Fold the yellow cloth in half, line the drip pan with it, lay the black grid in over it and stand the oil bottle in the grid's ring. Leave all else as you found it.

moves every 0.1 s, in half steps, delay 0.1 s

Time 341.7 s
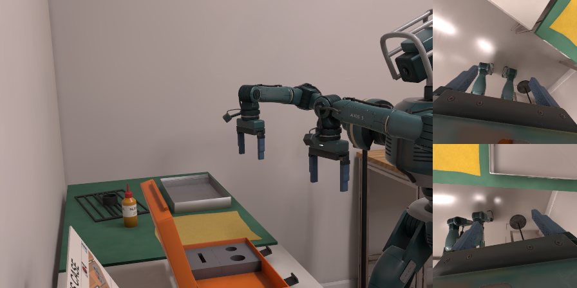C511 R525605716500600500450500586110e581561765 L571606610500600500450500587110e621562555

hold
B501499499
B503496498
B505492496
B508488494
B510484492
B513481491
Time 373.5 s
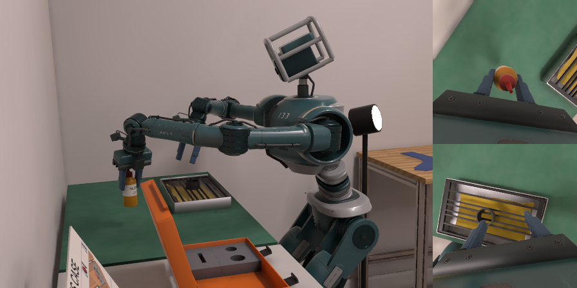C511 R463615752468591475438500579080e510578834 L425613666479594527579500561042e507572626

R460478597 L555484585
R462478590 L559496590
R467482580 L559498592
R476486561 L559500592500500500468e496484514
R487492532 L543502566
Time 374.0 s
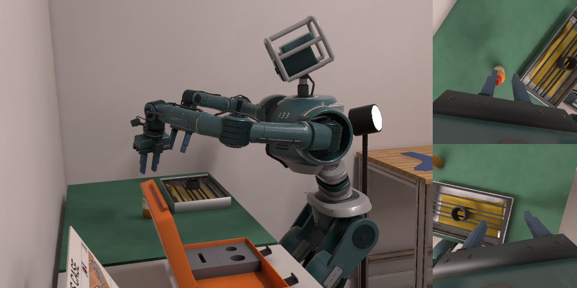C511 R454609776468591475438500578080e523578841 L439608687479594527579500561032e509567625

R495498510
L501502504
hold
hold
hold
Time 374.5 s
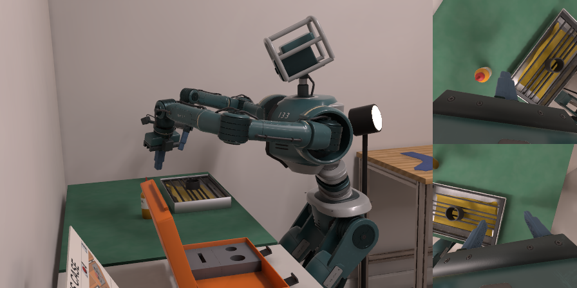C511 R452608780468591475438500579080e524578841 L445608696479594527579501561000e508565627

L491488486500500500540
L482474472500500500540
L472468452500500500540
L464476442500500500540
L467490445500500500540
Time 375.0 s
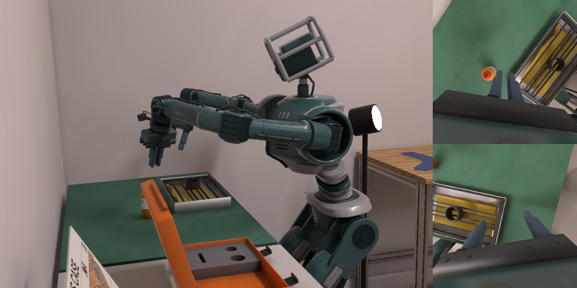C511 R452608780468591475438499579080e524578841 L442604691479594527579500561017e509564626

L477502461500500500540
L487504479500500500540
hold
hold
hold
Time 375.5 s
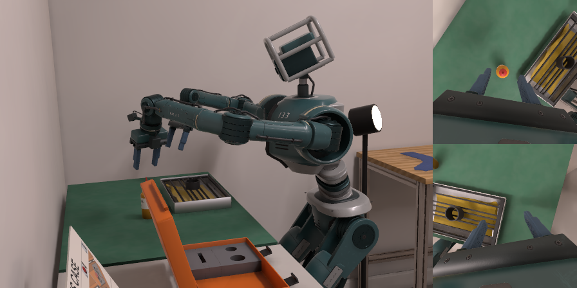C511 R452608780468591475438499579080e524578841 L436603682479594527579500561062e509565625

hold
L500520500
L500540500
L500564500e499524492
L500574500
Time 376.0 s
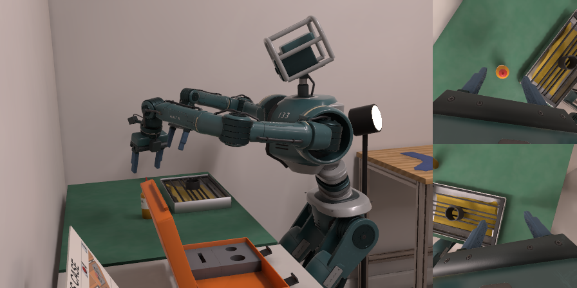C511 R452608780468591475438500579080e524578841 L436607682479594527579500561075e509567625

L503574501
L500566500
L500558500
L499552498
L502544499
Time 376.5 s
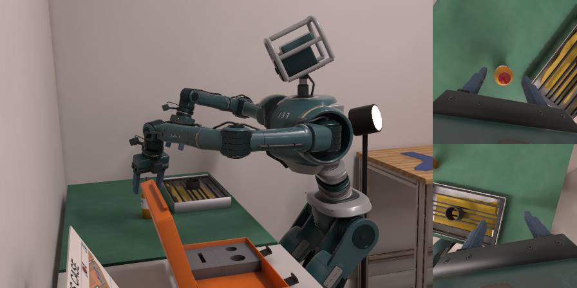C511 R452608780468591475438500579080e524578841 L436624682479594527579500561075e509575623

L500534500
L500520500
hold
hold
hold
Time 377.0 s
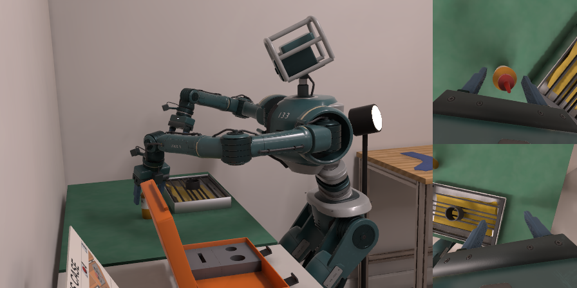C511 R452608780468591475438499579080e524578841 L436632682479594527579500561075e509579623

L500500500500500500460
L500500500500500500460
L500500500500500500460
L500500500500500500460
L500500500500500500460
L500500500500500500460
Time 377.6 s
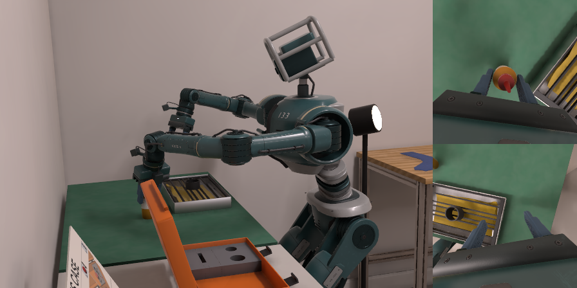C511 R452608780468591475438500579080e524578841 L436632682479594527579500561045e509579623

L500500500500500500490
L500500500500500500490
L500488500500500500490
L500468500e497480503
L499440503e497466505
L501418504e501456504
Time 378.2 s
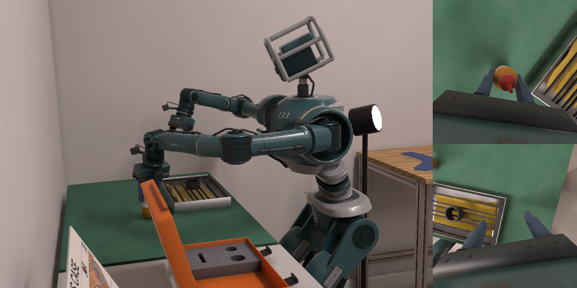C511 R452608780468591475438500579080e524578841 L436629682479594527579500561042e509578623

L509412516e501452508
L522414535
L536438560
L549468579
L557490591
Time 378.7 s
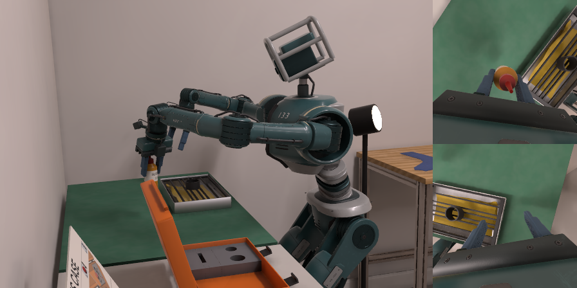C511 R452608780468591475438499579080e524578841 L441609689479594527579500561042e509567625

L558496595
L558498595
L559500592e488482542
L559500592e488480548
L560500594e488482554
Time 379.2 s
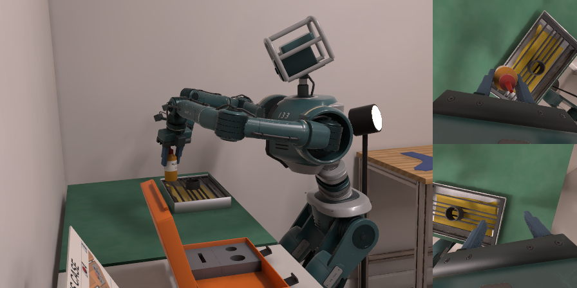C511 R452608780468591475438500579080e524578841 L456608713479594527579501561042e506563634

L557502591e489486558
L553506584
L539512563
L524522536
L509524514
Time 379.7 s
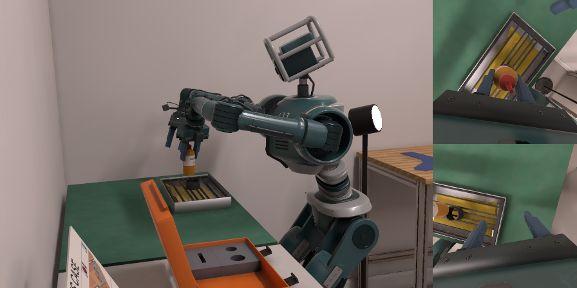C511 R452608780468591475438500579080e524578841 L470610734479594527579501561042e504560648

L503514503
hold
hold
hold
L501508496
L503518495
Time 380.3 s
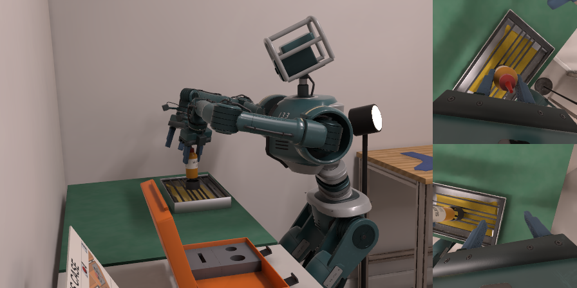C511 R452608780468591475438500579080e524578841 L471613736479594527579500561042e503562649

L503526495
L502528499
L500528500
L500528500
L500526500
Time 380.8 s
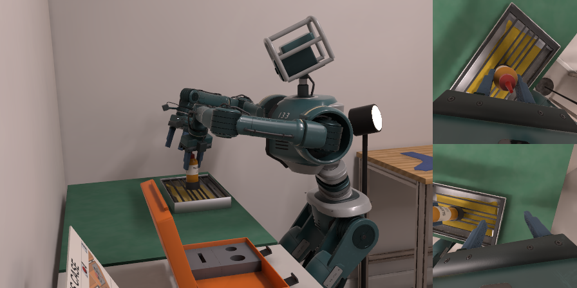C511 R452608780468591475438500579080e524578841 L471619735479594527579500561042e502565648

L500524500
L500514500
hold
L502506499
hold
L502506499499500498540
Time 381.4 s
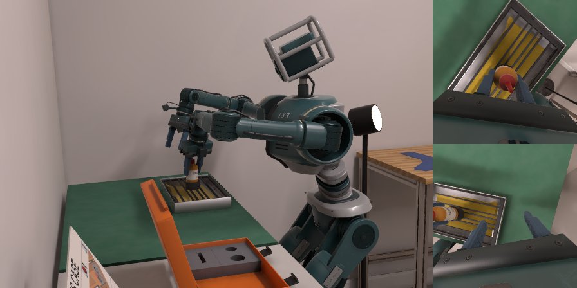C511 R452608780467591475438499579080e524578841 L471623735479594527579500561042e502567648

L502506499499500498540
L500504500500500500539
hold
hold
hold
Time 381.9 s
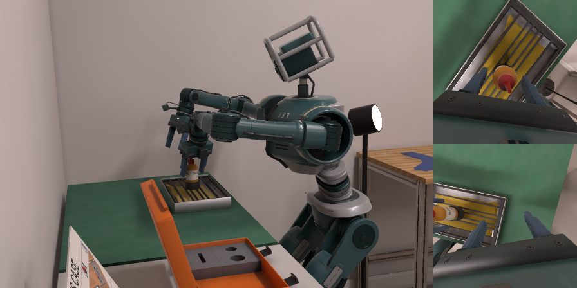C511 R452608780468591475438500579080e524578841 L471624735479594527579500561077e502568648

hold
hold
L500496500
L500478500e503482501
L499456498
L501434497
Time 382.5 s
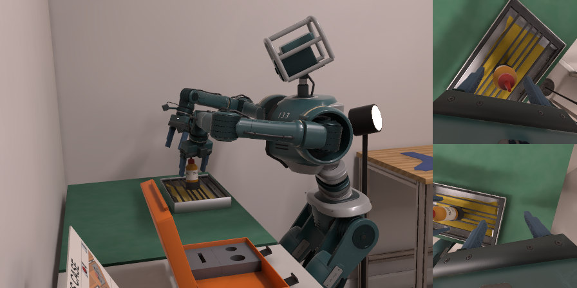C511 R452608780468591475438500579080e524578841 L471622735479594527579500561085e502566648

L501420497
L501412491
L505414477
L514434445e520466451
L519458416e525480422
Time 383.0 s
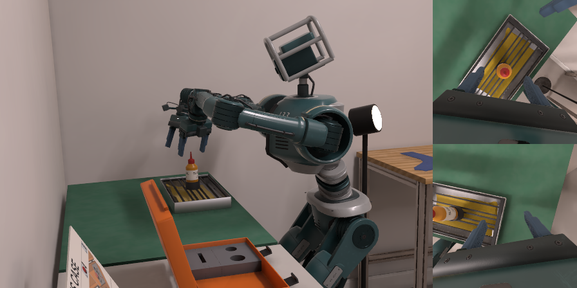C511 R452608780468591475438500579080e524578841 L472602733479594527579500561085e505557646

L521474403e530490410
L521482409e532498416
L518488431
L510494453
L505498475
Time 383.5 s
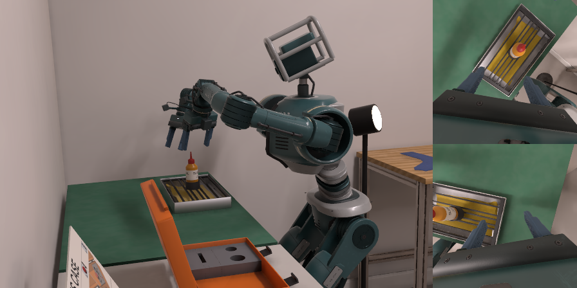C511 R452608780468591475438500579080e524578841 L477595712478594528579500561085e512555626

hold
hold
hold
hold
hold
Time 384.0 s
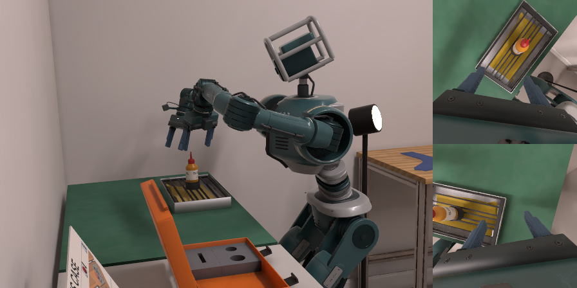C511 R452608780468591475438500579080e524578841 L477594709479594527579500561085e513555623

hold
hold
hold
hold
hold
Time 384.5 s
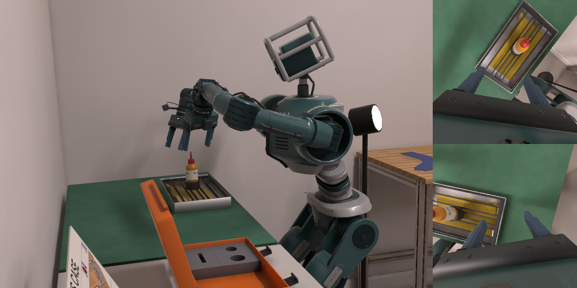C511 R452608780468591475438499579080e524578841 L477594709479594527579500561085e513555623

hold
hold
hold
hold
hold
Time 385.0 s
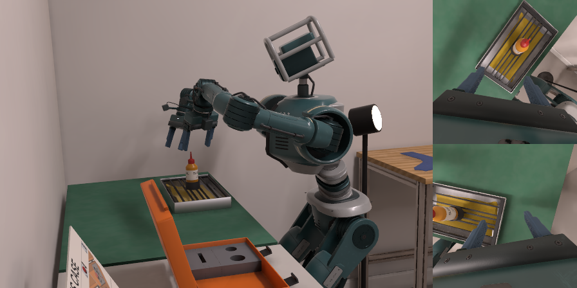C511 R452608780468591475438499579080e524578841 L477594709479594527579500561085e513555623

done
